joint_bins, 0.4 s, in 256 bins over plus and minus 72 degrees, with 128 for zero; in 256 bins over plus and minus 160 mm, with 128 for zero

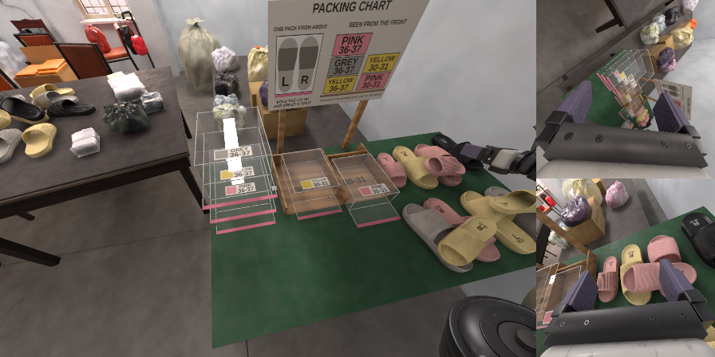R joints 61 117 -105 68 33 34 -97, 180 -902 213, 85 -34 -41, -45 -87 -21, 94. L joints 129 38 -76 87 104 -91 86, 505 168 654, 55 -33 -76, 30 -77 56, 94. Torso joints 261. Base. Head -36 52. Camera 221 -44 659, 50 -36 -79, -59 -81 0

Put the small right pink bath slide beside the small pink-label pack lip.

133 114 110 105 132 139 133 255 128 128 128 128 128 128 128 255 128 128 128 128 128 128
